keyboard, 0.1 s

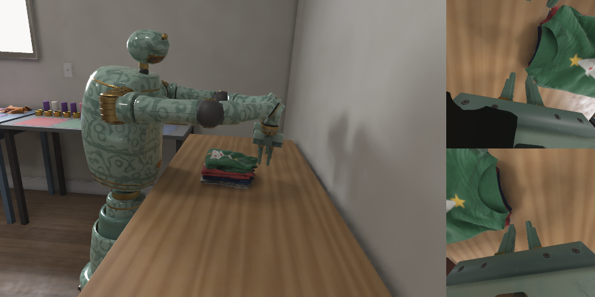R 180 382 1061, -7 100 1, 99 7 -13, 22. L 195 379 1194, -7 100 -6, -99 -7 12, 22. Base. Camera 501, 1 30 95, 100 -5 0

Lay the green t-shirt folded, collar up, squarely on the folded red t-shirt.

R> a3 r5 s3 L> a1 r3 w2
